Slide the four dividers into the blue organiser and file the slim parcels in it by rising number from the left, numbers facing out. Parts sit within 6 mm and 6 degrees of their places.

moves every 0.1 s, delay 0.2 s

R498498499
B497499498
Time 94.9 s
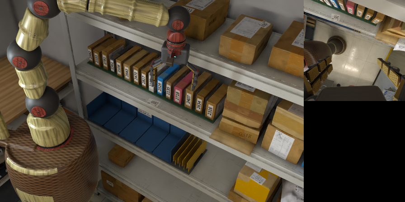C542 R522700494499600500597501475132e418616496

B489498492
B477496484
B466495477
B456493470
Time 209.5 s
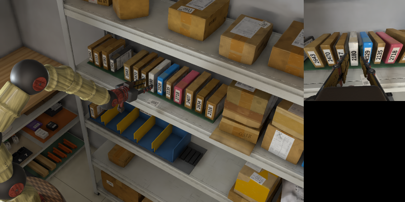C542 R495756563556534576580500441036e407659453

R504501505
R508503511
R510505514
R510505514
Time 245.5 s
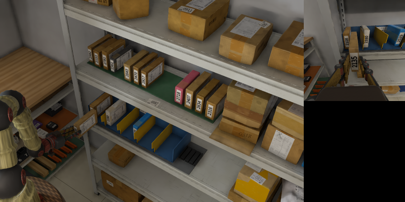C542 R396848575553535577582500443027e364723494

R501498499
hold
hold
R506497506
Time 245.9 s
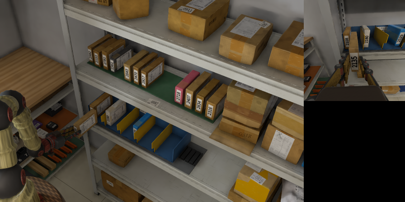C542 R396849576553535577582500443027e364723494

R513497514
R517498521
R517500525
R517500528
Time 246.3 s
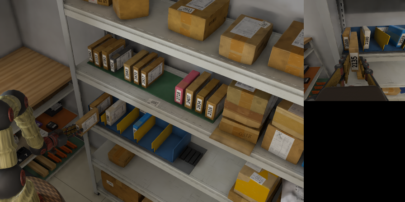C542 R400849581553535577582500443027e367724496

R517500528
R516500528
R516500528
R516500529
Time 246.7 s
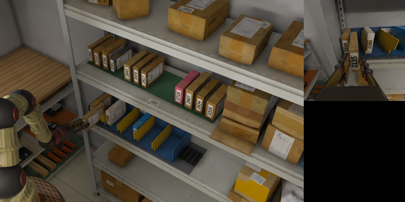C542 R408850595553535577582500443027e373728501

R516500528
R514501523
R511502516501500500510
R506501508501500500506
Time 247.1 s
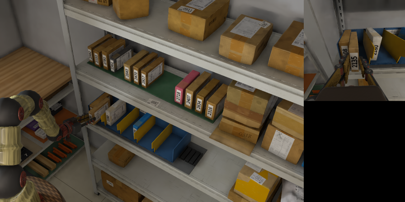C542 R415852607553535577582500443027e377733505

hold
hold
hold
R500498498
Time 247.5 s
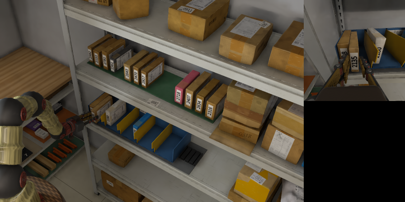C542 R416852608553534577582500443033e378735506

R499498497
R495498491
R491498484
R490498481
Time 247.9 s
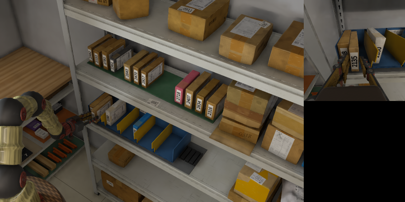C542 R415852607553535577582500443033e378734505

R492498483
R496499489
R499498496
R501498499
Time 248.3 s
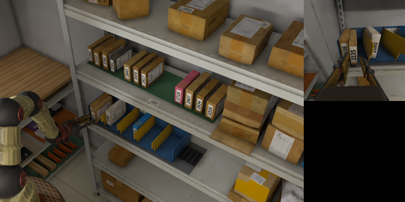C542 R411852601553535577582500443033e375733504

R501499499500500500467
hold
hold
hold
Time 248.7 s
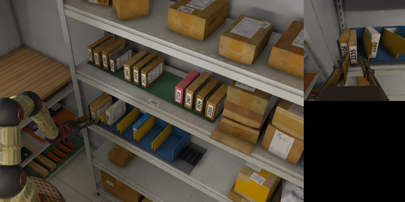C542 R412853601553535577582500443033e375733504

hold
hold
hold
hold
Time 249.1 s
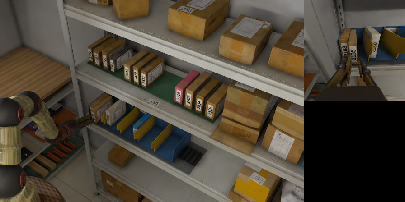C542 R411852601553535577582500443009e375733504

hold
hold
hold
hold
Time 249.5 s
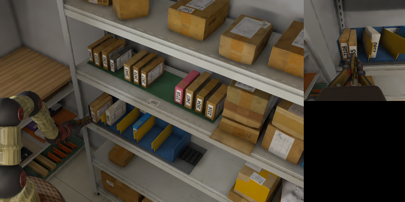C542 R411853601553535577582500443000e375733504

hold
hold
R500497497
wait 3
R504499504
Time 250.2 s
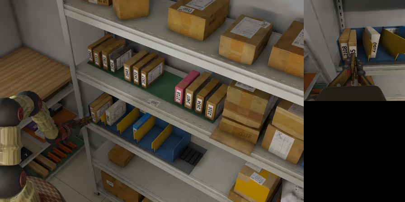C542 R411852601553535577582500443000e375732504

R508499510
R512499515
R513498517500500500500
R511498514
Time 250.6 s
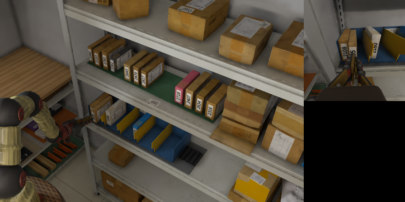C542 R414853605553535577582500443000e377734505

R508496511
R504497504
R500497499500500500500
R494496489
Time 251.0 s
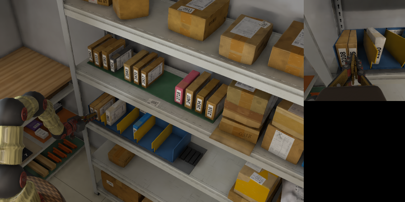C542 R418853610553535577582500443000e379735507

R488492481500500500540
R483482474500500500540
R482472472500500500540
R488459481500501500540
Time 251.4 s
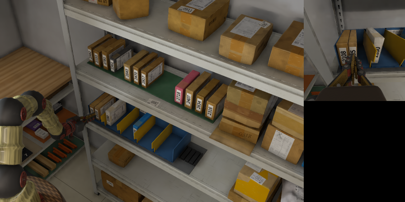C542 R414851605553535577582500443000e377730504

R496450493501501500540
R500445501501501500540
R501446501500501500539e500464482
R501444502
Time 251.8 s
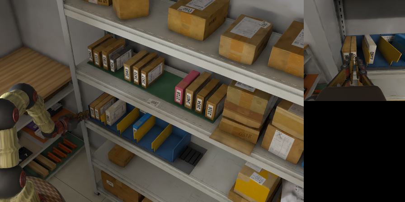C542 R410831599553535577582500443017e375713498

R500443501
R500443501
R501444500500501499500
R501444501
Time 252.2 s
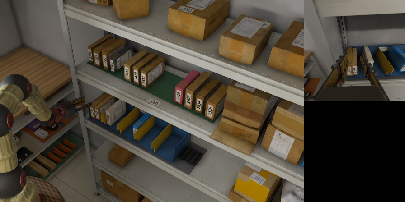C542 R410809599554535577582500443047e375696489

R501444501501501500500
R501444501
R501444500
R501444500500501500500
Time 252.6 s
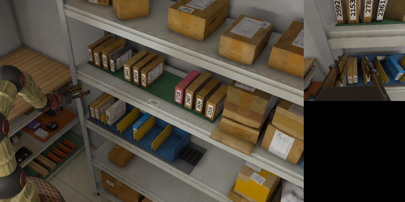C542 R410786600554535577582500442047e375681480

R501445501
R505447506
R510452513
R518467524501501500500
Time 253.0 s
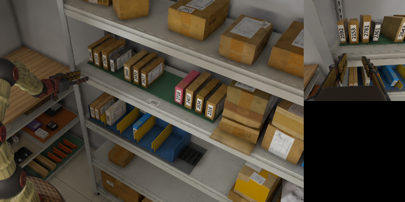C542 R410767601554535576581500442047e376668472

R524483532
R523496530
R516498522
R508498508
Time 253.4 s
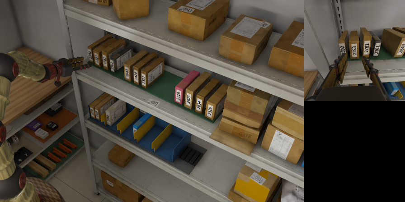C542 R418756612555534576581500441047e379668477

R502496499
hold
hold
hold
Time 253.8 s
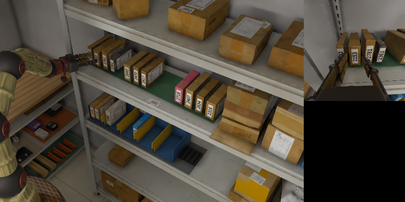C542 R421756616555534576581500441047e380668479

R501500500
R501500500
R501499499
hold
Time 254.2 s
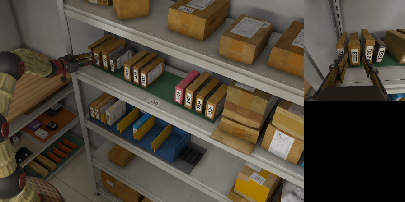C542 R421756617555534576581500441047e380669479

R500498498
hold
hold
R506500505
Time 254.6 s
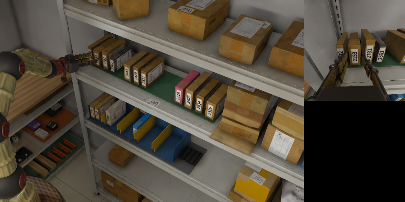C542 R421756617555534576581500441047e380669480

R511502510
R513504514
R512504513
R511503512
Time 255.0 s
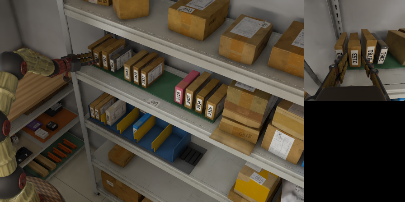C542 R425758621555534576581500441047e381672483

R509502510
R506500505500500500500
hold
hold
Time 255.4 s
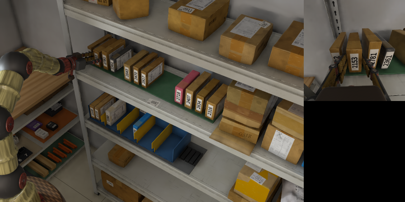C542 R429760626555534576581500441047e383674487

R500498498500500500460
R500498498500500500460
R500498499500500500460
hold
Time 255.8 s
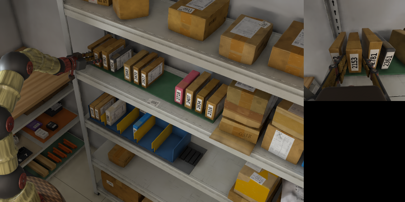C542 R429760626555535576581500441047e383674487

hold
R501498498500500500460
R500498498500500500490
R500498497500500500490
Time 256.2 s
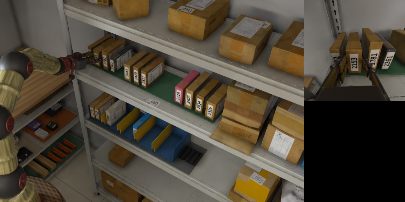C542 R429760626555535576581500441043e383674488

R500498498500500500490
hold
R499498496
R494495488
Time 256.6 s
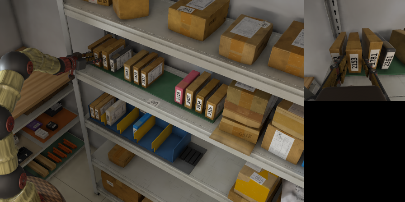C542 R429760626555535576581500441043e383674488

R486492478
R477490466
R471490457
R468491453
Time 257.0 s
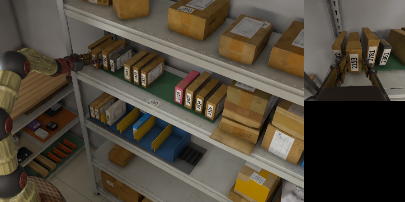C542 R423758619555535576581500441043e380670481

R468493453
R469494454
R469495454
R468495454
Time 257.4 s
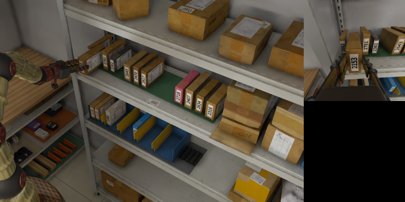C542 R409756599555535576581500441043e375662468

R468497453500499500500
R471505454
R475516459500499500500
R485534472500499499500
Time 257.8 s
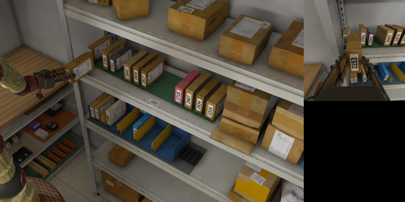C542 R394757578554535576582500442043e371657455

R496548486
R503556494
R504555496
R503554494
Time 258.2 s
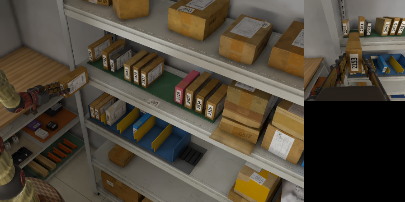C542 R392775573554535577582499443043e368665461

R503553493
R503553493
R504554494
R504554495
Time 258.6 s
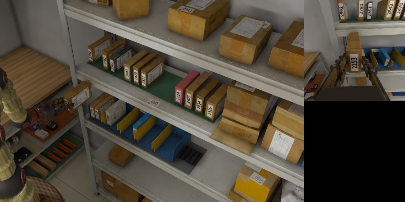C542 R394799571554535577582499443043e365680474

R504554495
R504554495
R504554495
R504553495
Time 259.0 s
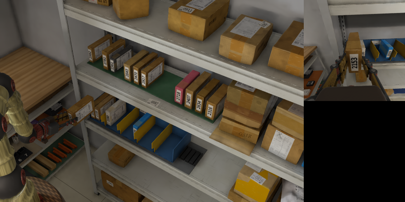C542 R395823570554535577582499443043e364699486

R503550495
R502540495
R501529496
R501513498
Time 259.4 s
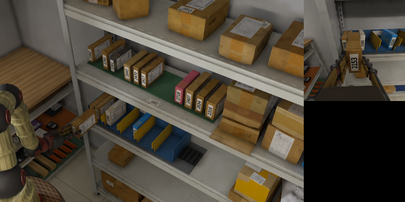C542 R397844569554535577582499443043e363718493

hold
hold
hold
hold
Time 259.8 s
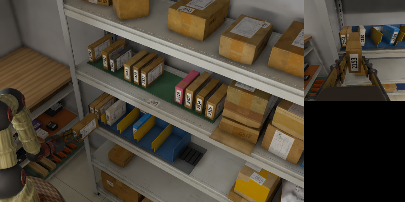C542 R397848568554535577582499443043e364721494

hold
R500497498
R499496498
hold
hold
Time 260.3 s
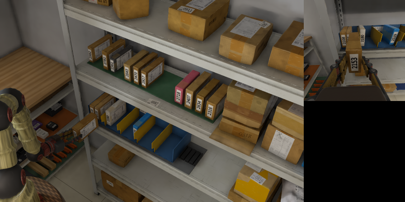C542 R397848568554535577582499443043e363721494

hold
R506500506501499500500
R512501513501498500500
R516501515501499500500
R515499512501501500500
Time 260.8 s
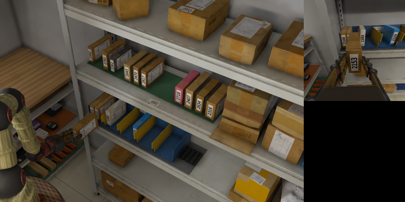C542 R399849571553535577583500444043e366722496

R514498509501502499500
R514497510501502499500
R515498514
R515499519500500500500
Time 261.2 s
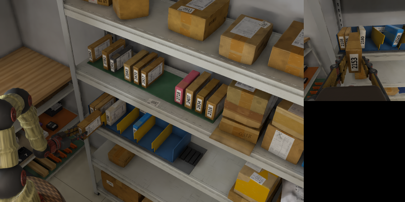C542 R405849577554534577582500442043e370724498

R518501523
R520501527500499500500
R521502528
R520501527501499500500
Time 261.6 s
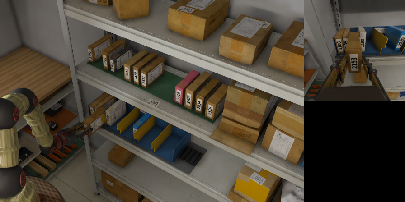C542 R412850585554535577582499443043e376726501

R516502522
R512502516500499500510
R506500508500499500505
R502499501
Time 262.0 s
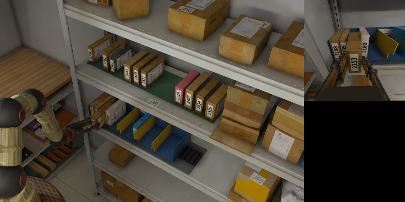C542 R420852597553535578583499444043e382730504

hold
hold
hold
R499498498
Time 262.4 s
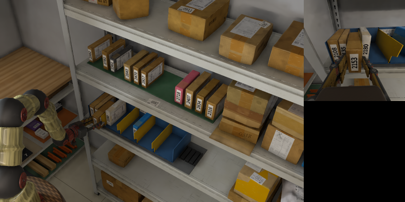C542 R421853598552535578583499445048e382731504

R495498492
R490498485
R487498482500501500500
R487497485501502500500
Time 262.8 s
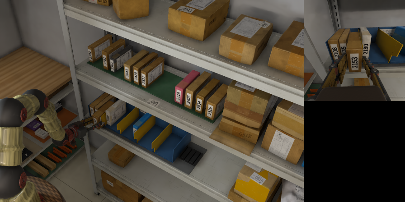C542 R419853596552535578583499445048e381730504

R492497492
hold
R501499499
R501499499500500500460
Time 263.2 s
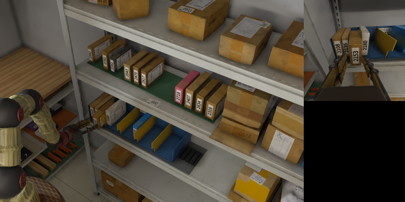C542 R415852591553535577582500443048e378729503

R500498498500500500460
R500498498500500500460
hold
R500498499
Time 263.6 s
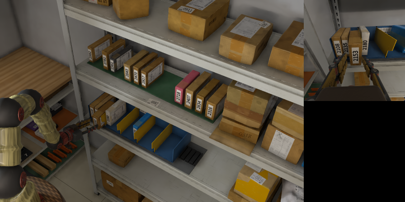C542 R415853591553535577582500443048e378729503

R500498499500500500460
R500498499500500500462
hold
hold
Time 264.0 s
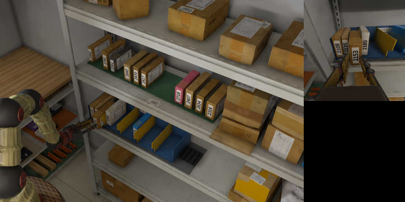C542 R415853592553535577582500443025e378729503

hold
hold
hold
hold
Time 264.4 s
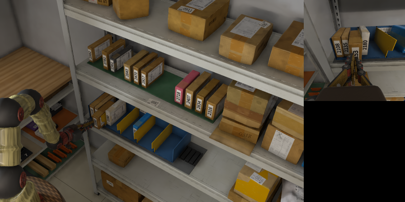C542 R415853592553535577582500443000e378729503

hold
R505498504
R509498510
R513497516
